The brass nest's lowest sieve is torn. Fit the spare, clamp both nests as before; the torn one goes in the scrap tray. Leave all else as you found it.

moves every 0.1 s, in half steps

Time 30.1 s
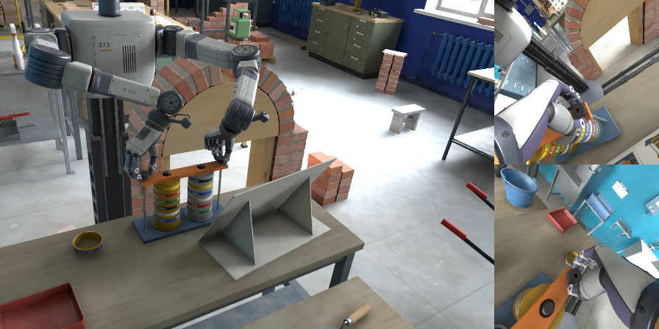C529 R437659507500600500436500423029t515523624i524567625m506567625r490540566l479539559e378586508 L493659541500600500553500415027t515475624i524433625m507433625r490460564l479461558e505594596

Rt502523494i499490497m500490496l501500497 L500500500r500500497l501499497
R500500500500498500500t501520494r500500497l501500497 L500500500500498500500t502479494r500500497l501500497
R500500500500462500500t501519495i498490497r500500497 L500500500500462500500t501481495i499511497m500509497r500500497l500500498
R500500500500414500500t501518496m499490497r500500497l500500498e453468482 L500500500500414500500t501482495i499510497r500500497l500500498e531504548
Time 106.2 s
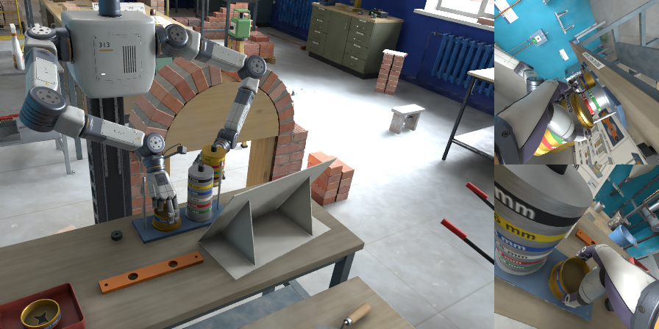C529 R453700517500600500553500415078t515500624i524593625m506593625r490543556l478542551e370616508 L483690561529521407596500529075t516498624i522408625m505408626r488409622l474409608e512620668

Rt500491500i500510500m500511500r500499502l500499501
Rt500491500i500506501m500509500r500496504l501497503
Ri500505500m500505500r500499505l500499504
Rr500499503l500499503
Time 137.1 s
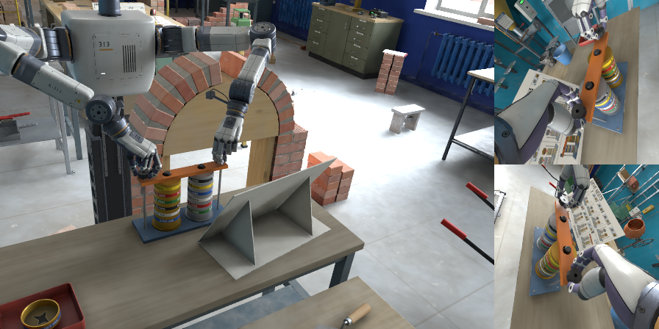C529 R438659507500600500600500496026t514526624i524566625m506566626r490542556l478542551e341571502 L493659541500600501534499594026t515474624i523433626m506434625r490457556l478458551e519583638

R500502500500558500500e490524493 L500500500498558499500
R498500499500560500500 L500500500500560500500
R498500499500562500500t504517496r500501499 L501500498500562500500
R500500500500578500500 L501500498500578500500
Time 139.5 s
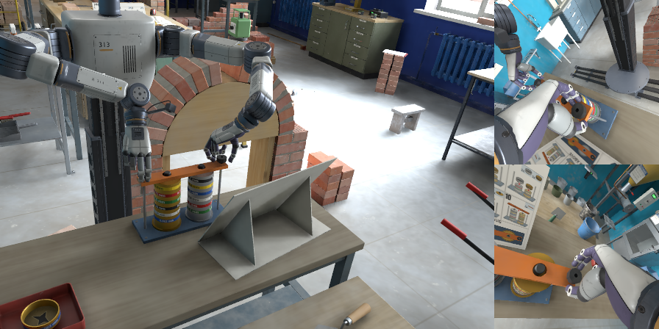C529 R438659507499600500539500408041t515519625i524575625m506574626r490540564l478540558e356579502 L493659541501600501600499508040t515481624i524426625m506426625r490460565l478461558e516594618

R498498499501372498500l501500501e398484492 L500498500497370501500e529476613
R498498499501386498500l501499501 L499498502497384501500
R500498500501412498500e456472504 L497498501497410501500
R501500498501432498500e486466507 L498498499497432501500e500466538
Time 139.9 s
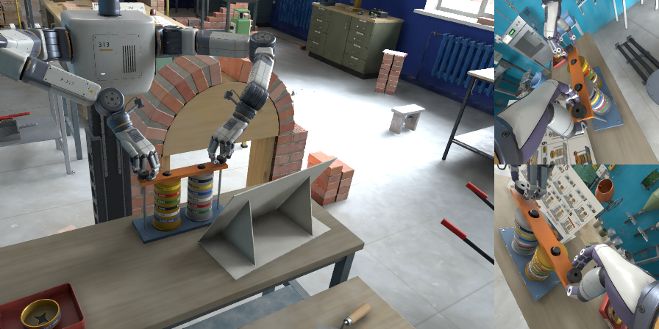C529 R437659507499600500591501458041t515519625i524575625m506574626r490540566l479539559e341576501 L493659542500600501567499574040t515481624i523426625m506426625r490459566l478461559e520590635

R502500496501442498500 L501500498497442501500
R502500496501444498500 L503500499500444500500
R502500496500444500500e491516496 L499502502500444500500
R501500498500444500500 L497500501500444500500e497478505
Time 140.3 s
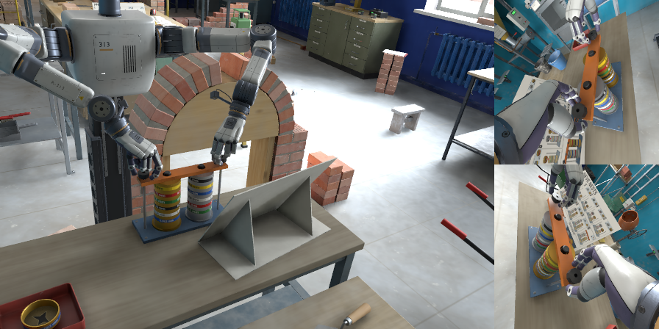C529 R438659507500600500600500494041t515519625i524575625m506574626r490540566l479539560e341572502 L493659542500600501536499593040t515481624i523426625m506426625r490459566l478461559e519583639

R498500499500444500500 L496500500500444500500
R498500499501444498500 L498500499500444500500
R500500500500442500500 L501500498500444500500
R500500500500432500500 L503500499500432500500
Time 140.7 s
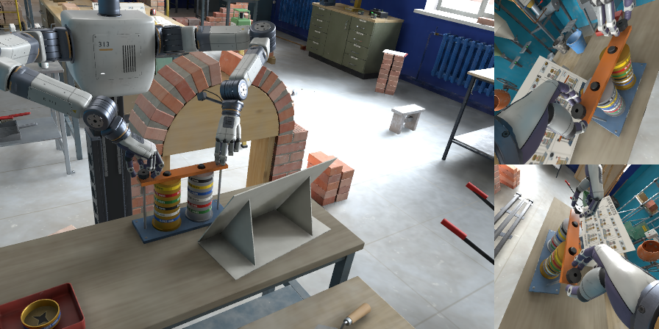C529 R437659507500600500595500530041t515519625i524575625m506574626r490540566l479539560e338584499 L493659542500600501500499600040t515481624i523426625m506426625r490459566l478461559e519582639

R502500501500420500500 L501500498500420500500
R500502500500410500500e552550498 L501500498500410500500
R500502500500394500500 L499500497500394500500e491504430
R501500498500380500500 L501500498500380500500
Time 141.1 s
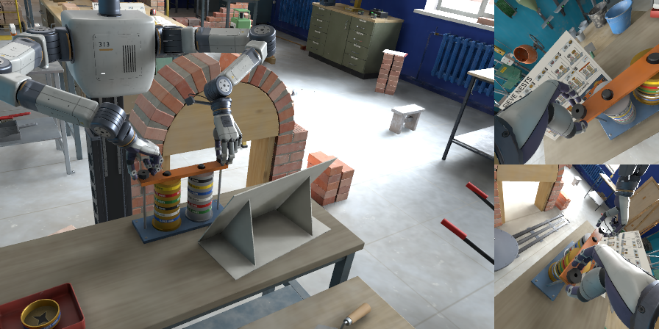C529 R437659507500600500564500577041t515519625i524575625m506574626r490540566l479539560e346594499 L493659541499600500447499585040t515481624i523426625m506426625r490459566l478461559e519584632

R502500501500368500500e625522521 L501500498501368498500e473502383
R503500499500366500500 L503500499501366498500
R502502501499366502500e627498540 L500500500503366499500e458512383
R500500500497374501500t500506500i500495500m500494500 L497500501503374499500t500495500i500505500m500504500
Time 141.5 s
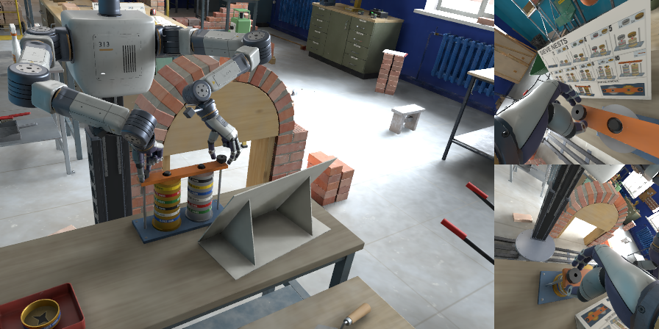C529 R438659507501600501484499599041t515519625i524575625m506574626r490540566l479539560e369598504 L493659541499600499401499515040t515481624i523426625m506426625r490459566l478461559e513586611

R500498500497414501500 L497500501503412499500
R500498500497458501500t500505500i500495500m500494500 L496500503i500505500m500504500
R499500497496488503500i500494500m500494500 L498500504502488501500t500496500i500505500m501504500
Rt499500500i500495500m500494500 Lt500501500i500505500m501504500
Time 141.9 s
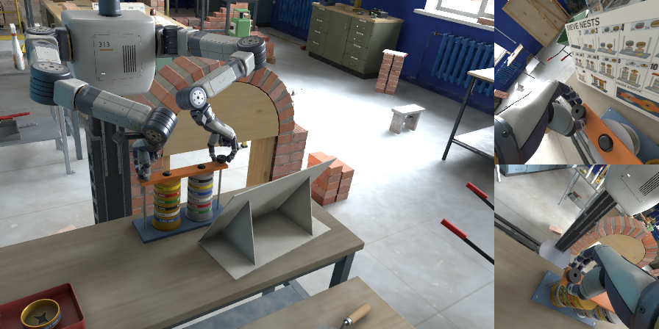C529 R438659507501600501447500585029t515524625i524569626m506567626r490540566l479539560e378597508 L493659541500600500403500477030t515476624i523432626m506431625r490459566l478461559e509588603

Rt500501500i499499500m500499500 L499500502502498501500i501500500m500501500
Rt500509498i499497499m500497498l500500499 Lt500494499i500503499m500502499
Rt501516496i499494498m500494497r500500497l500500497 Lt501487497i499506498m499504498r500500497l501500498
Rt501519495i499491497m500491496l501500497 Lt501483496i498509498m500507498
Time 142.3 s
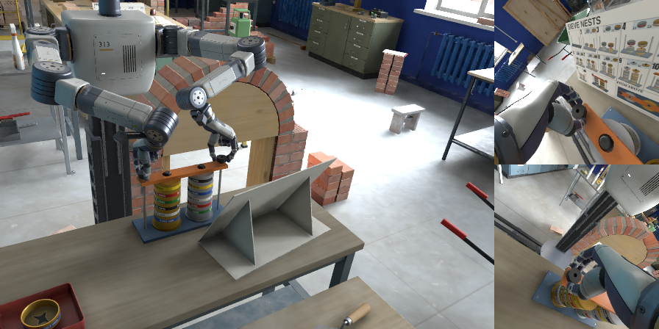C529 R438659507500600500447500585027t515526624i524568626m506567626r490540565l479539558e379597508 L493659541500600500403500476027t515475624i524433625m506432625r490459565l478461559e509588603

Rt502517495r500500497 L500500500r500500497l501499497
R500500500500526500500r500500497l501501498 L500500500500526500500i499510498m500507498r500500497e507488514
R498500499500572500500l500500498e443498475 L500500500500572500500t502485496l500500498
R498500499500614500500r500500497l500500498 L500500500500614500500t502484496r500500497l500500498
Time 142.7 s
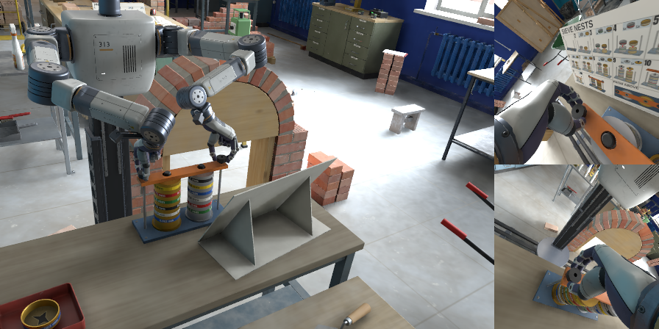C529 R438659507500600500463500593026t515526624i524568625m506566625r491540561l479540555e375597507 L493659541500600500400500493026t515475624i524434626m506433625r491459561l479460556e511586606

R498500499500632500500r500500497l500500498e378498458 L500500500500632500500l500500498e540482603
R500500500501634498500 L500502500499634502500r499500497l500499498
R498500499501636498500r499501498l500501498e367482473 L500502500499636502500e532492624
R498500499501628498500 L500500500497628501500t501484496i498508497r500499498l500499498
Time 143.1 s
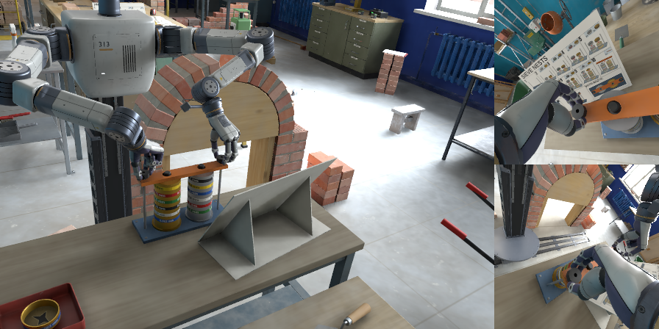C529 R438659507499600499536501593026t515526624i524567625m506566625r491540558l479540553e352596500 L493659541500600501422499563026t515475624i524434626m506434625r490459559l479459553e518584626

R500500500501614498500e409460492 L500500500497612501500e511490580
R500500500501598498500r500501499l500501499 L500502500499596502500e503480550
R500498500501584498500 L500500500499584502500r499499499l500499499
R500498500501570498500e480436506 L500500500499570502500
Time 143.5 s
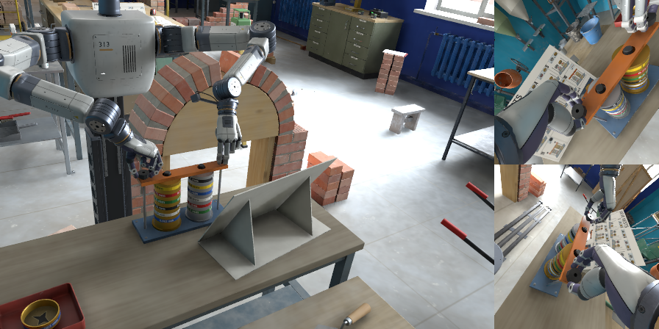C529 R438659507499600500591501541026t515526624i524567625m506566625r490542557l478541552e339588499 L493659542500600501490499599026t515474624i524433625m506433625r490458557l478458551e519581637

R500500500501560498500r500501499e502424510 L500500500499558502500
R500500500498554499500 L501500498498554499500t500487497i499508498m500505498r500499499
R500500500500552500500 L501500498498552499500t500490498i499507499m500504499e505526504
R499500502500552500500e518446513 L500500500500554500500
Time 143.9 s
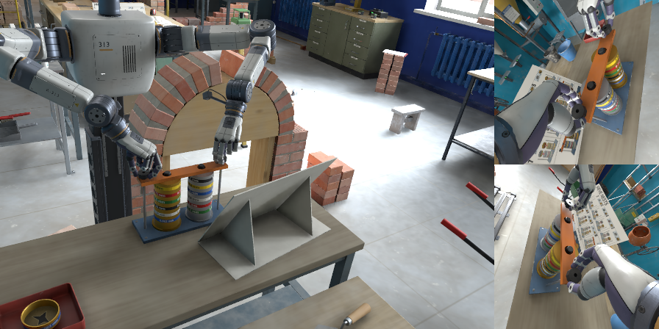C529 R438659507500600500600500505026t515526624i524567625m506566625r490542556l478541551e341573501 L493659541500600500526500597026t515475624i524434625m506433625r490457556l478458551e519581638

R499500502502556501500e505492503 L502500501499556502500i499506499
R499500502500558500500e490528493 L500500500499558502500t500488497i499507498
R500500500500558500500t504517496r500501499 L500500500500558500500t500487497i499508498m500506498
R500500500500560500500 L500500500500558500500t500485496i499509497m500507498
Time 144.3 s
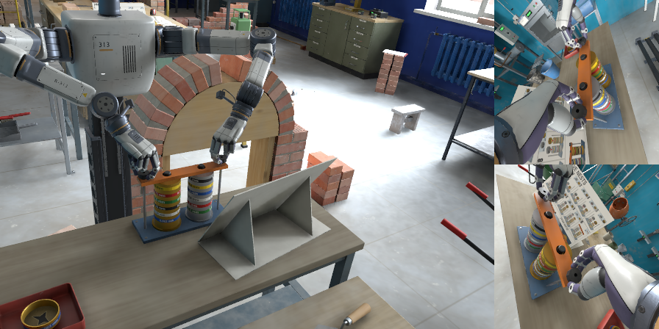C529 R437659507500600500595500470026t514526624i524567625m506566625r490543556l478541551e341574501 L493659541500600500559500581026t516474624i524433626m506433625r490457556l478458551e520588637

R500500500500576500500 L500502500500574500500t500484496
R500500500500598500500e555520500 L500502500500598500500e489526429
R502500501500618500500 L500502500500618500500
R503500499500630500500e605508512 L501502498500630500500e471516387
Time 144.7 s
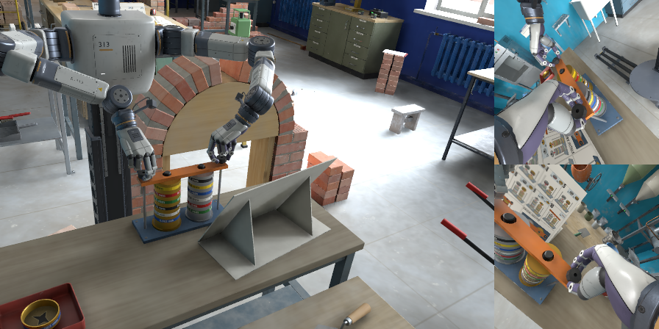C529 R437659507500600501562500422026t515526624i524567625m506566625r490543556l478541551e349578501 L493659542500600500594500535026t515474624i524434625m506433625r490457556l478458551e518593625

R503500499500634500500 L501502498500632500500
R502500501499636502500e616522526 L501502498500636500500e452504382
R500500500501638503500 L501502498500636500500
R500500500501636503500e596534532 L501502498501636498500e450488405
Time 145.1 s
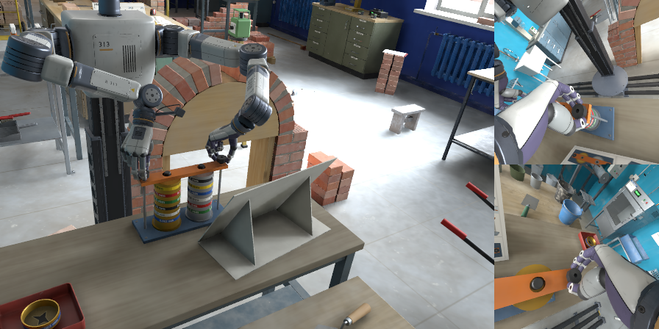C529 R437659507501600500491500400026t515526624i524567625m506566625r490543556l478541551e369582505 L493659542499600499592500460025t515474624i525434625m506434625r490457556l478458551e510595604

R500500500501610503500t502509498i499496499m500496499 L500500500501608498500t500492498i499504499m500503499
Rt501500500i500501500m500500501 L501500498502560496500t499500500i500501500m500501500
Rt500498500i500502500m500502500 Lt499502500i500498500m500498500
Rt501496500i500504500m500504500 L501500498501500498500t499504500i500496500m500496500
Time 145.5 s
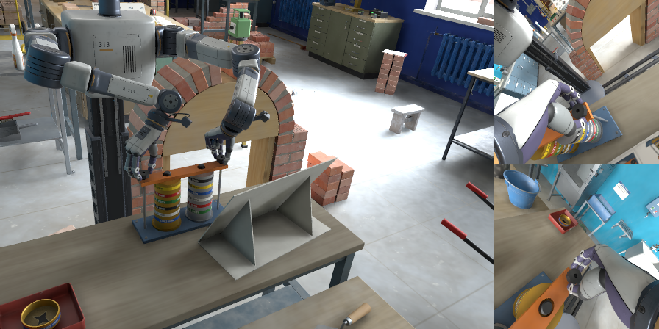C529 R437659507501600500437500422029t514524625i524568625m506567626r490543556l478541551e377586508 L493659541499600500554500416028t516476624i525432625m506433625r490457556l478458551e505594596

R502500501502498501500t501494500i500506500m500507499r500499502l500499502 Lt499506500i500494500m500493500r500501502l500501501
Rr500496503l500499504 L502502501501496498500t500504500i499494500m500494500r500503503l501502504
R500500500500470500500t501498500r500498506l500499503 L502502501501470498500r500502506l500501503
R498500499500426500500r500499504l501499505 L502500501501426498500i499499500r500501504l501502505e526504543
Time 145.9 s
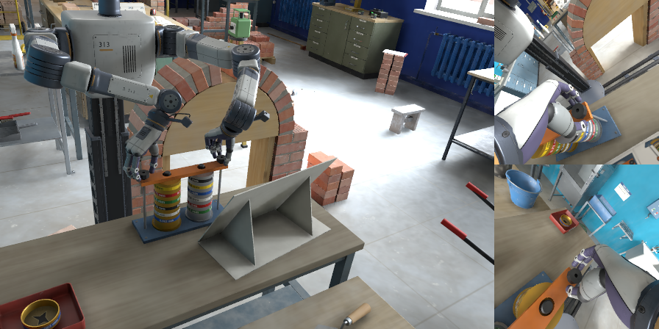C529 R438659507500600500438501421040t515518625i524574625m506574625r490540558l478540554e377586508 L493659541500600500556500417039t515481624i524426625m506426625r490460558l478459553e506594596

R497500501500388500500r500500503 L500500500498388499500r500500503l500500503
R499500502500370500500r500500502l501499504e411462473 L499500502498370499500r500500502l500500503e550502595
R498500504500366500500r500500502l500500502 L499500502499366502500r500500502l500500502
R499500502500366500500r500500502e389476477 L501498503499366502500r500500502e546490619
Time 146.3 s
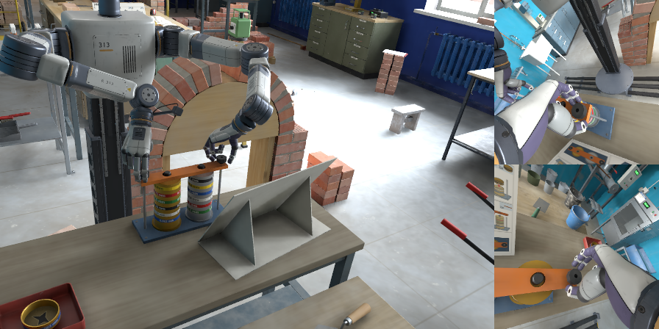C529 R438659507500600500515500401041t515519624i524574625m506574625r490540563l479539559e362580503 L493659541501600500599499483040t515481624i524426625m506426625r490460563l478460558e514595612

R497500501500368500500r500500502l500500501 L500498500499366502500r500500502
R498498499501370498500r500500502e399486490 L500498500498368499500r500500502l501500501e525474616
R498500499501382498500 L498500499497382501500
R499498497502408496500e450476503 L497498501497408501500l500501501
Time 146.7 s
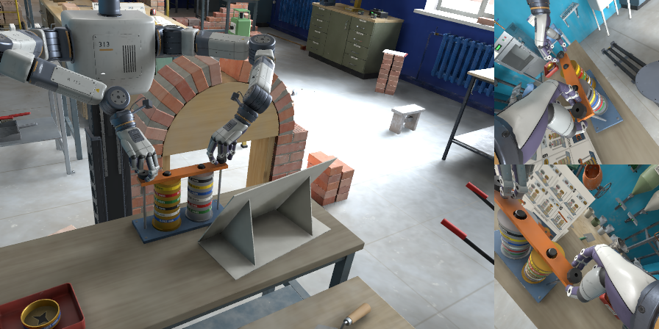C529 R437659507499600500584501445041t515519624i524574625m506574625r490540565l479539560e344577501 L493659541501600501578499562040t515481624i524426625m506425625r490460565l479460559e519591632

R501500498501430498500e481466507 L498498499497430501500l500501501
R501500498501442498500 L501498498497440501500e500460529
R501500498501446498500 L500500500498444499500
R502500496501446498500e492508498 L499500502500444500500
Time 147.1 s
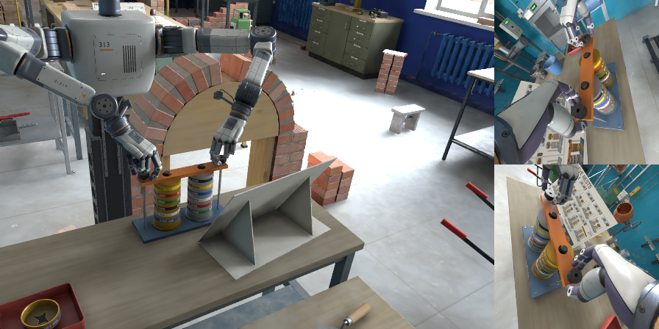C529 R437659507499600500599501485041t515519624i524574625m506574625r490540566l479539560e341571502 L493659541500600500545500589040t515481624i524426625m506425625r490460566l479461560e519584638

R501498498500446500500e481544489 L497500501500446500500e497472507
R499500497500446500500 L498500499500446500500
R498500499500444500500 L499500497500446500500
R500502500501444498500 L501500498500444500500
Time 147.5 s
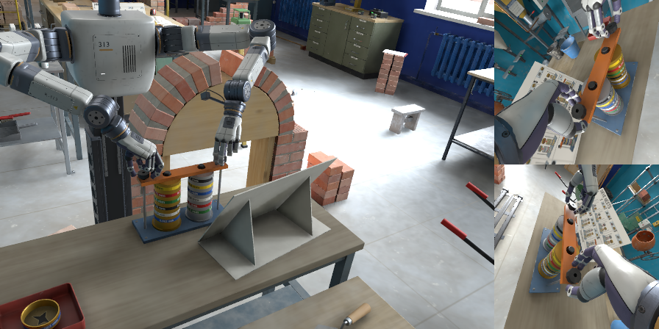C529 R437659507500600500599500515041t515519624i524574625m506574625r490540566l479539560e338581500 L493659542500600500516500599040t515481624i524426625m506425625r490460566l479461560e519580638

R502500501500434500500 L500500500500434500500
R500500500500422500500e529556496 L500500500500422500500
R500500500500412500500 L501500498500412500500
R500502500500398500500 L501500498500398500500
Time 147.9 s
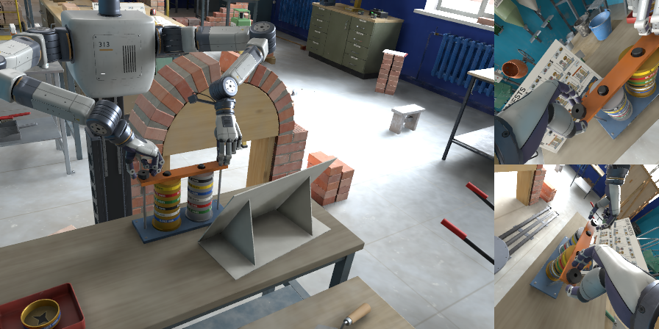C529 R437659507500600500578500562041t515519624i524574625m506574625r490540566l479539560e342592499 L493659542500600501465499594040t515481624i524426625m506425625r490460566l479461560e519582635

R501502498500382500500e601532510 L501500498500382500500
R503502499500372500500 L501500498500372500500
R503500499500366500500e632508529 L501500498501366498500e465508377
R502502501499366502500 L500502500501364498500
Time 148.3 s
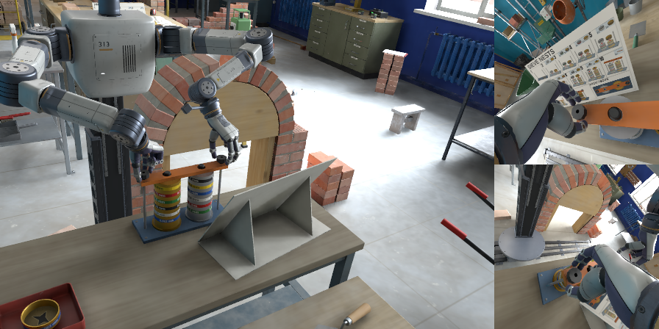C529 R437659507501600501510499599041t515519624i524574625m506574625r490540566l479539560e362598502 L493659541499600499408499540040t515481624i524426625m506425625r490460566l479461560e515584617

R502498501497368501500t500504500i500497500m500497500e616492544 L498500499503368499500t500497500i500503500m500503500e456514395
R500498500497404501500t500505500i500496500m500496500 L497502501503404499500t500495500i500505500m500505500
R500498500497450501500t500505500i500496500m500496500 L497500501503450499500i500505500
Rt500505500i500496500m500496500 Lt500496500i500505500m500505500
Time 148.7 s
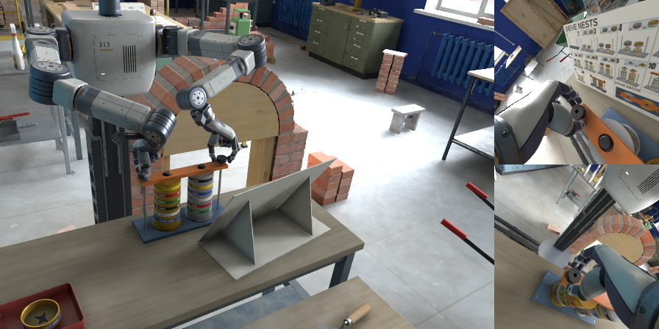C529 R438659507501600501448500586033t515523624i524570625m506571625r490540566l479539560e378597508 L493659541500600499403500477032t515477624i524430625m506430625r490460566l479461560e509587603

R498500499497496501500t500504500i500496500m500496500 L499498502502496501500t500496500i500505500m500505500
Rt500499500i500496501m500496501 L499500502i500505500
Ri500501500m500496500 Lt500498500i500501500m500501500
R500500500499500502500t500507498i499499499m500499499 Lt500491498i499503499m500504498r500500499l500500498
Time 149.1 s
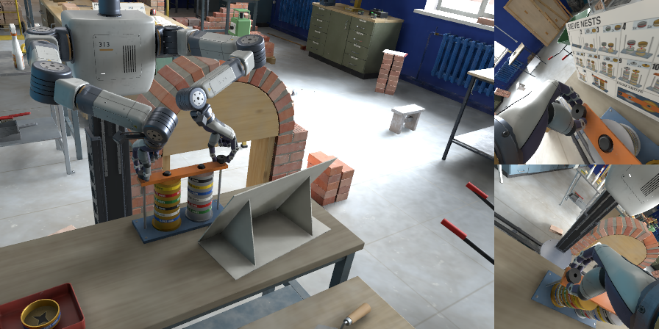C529 R438659507500600500447500585030t515523625i524568626m506567626r490540566l479539560e378597508 L493659541500600500403500475028t516476625i524433626m506432626r490460566l479461560e509587602

Rt501514497i499495498m500496498r500501498l500500497 Lt501485496i499506498m500506497r500500497l501500497
Rt501515497i499494499m500495498r500500497l501500497 Lt501483496i499508498m500508497
R500500500500518500500t501512497 L500500500500518500500t501483495i499510497m500509497r500500497l501499497
R500500500500564500500m500494498r500500497l501501497e450504479 L500500500500562500500r500500497
